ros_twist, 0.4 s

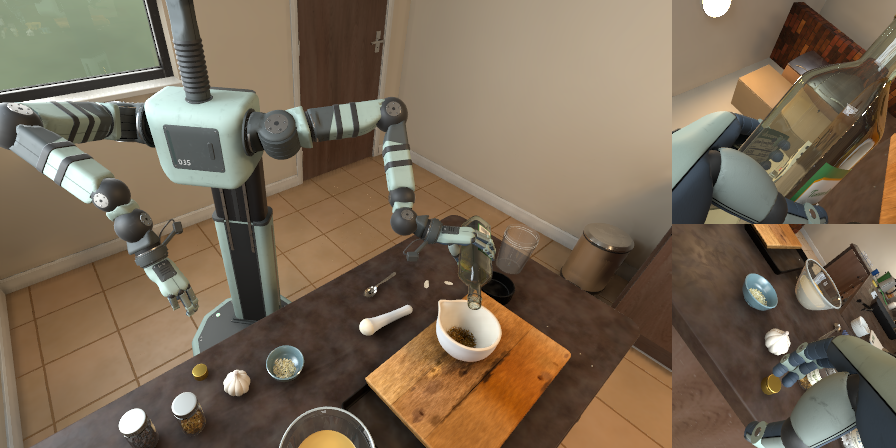R 456 77 125, 0 1 -100, 57 82 1, 45, tips 13 10 104, 20 67 105, 6 68 105, -8 34 55. L 255 743 164, 16 69 -71, -13 -70 -71, 56, tips 12 -4 105, 18 -73 106, 3 -71 106, -11 -73 103. Camera 953 463 794, -78 -8 -62, -13 99 3

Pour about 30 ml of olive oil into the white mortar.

right_twist: {linear: {x: 0.000, y: 0.000, z: 0.000}, angular: {x: 0.00, y: 0.00, z: 0.00}}
right_gripper: {position: 0.045}
right_thumb: {thumb_x: 0.000, thumb_y: 0.000, thumb_z: 0.000}
right_index: {index_x: 0.000, index_y: 0.000, index_z: 0.000}
right_middle: {middle_x: 0.000, middle_y: 0.000, middle_z: 0.000}
right_ring: {ring_x: 0.000, ring_y: 0.000, ring_z: 0.000}
left_twist: {linear: {x: 0.000, y: 0.000, z: 0.000}, angular: {x: 0.00, y: 0.00, z: 0.00}}
left_gripper: {position: 0.040}
left_thumb: {thumb_x: 0.000, thumb_y: 0.000, thumb_z: 0.000}
left_index: {index_x: 0.000, index_y: 0.000, index_z: 0.000}
left_middle: {middle_x: 0.000, middle_y: 0.000, middle_z: 0.000}
left_ring: {ring_x: 0.000, ring_y: 0.000, ring_z: 0.000}
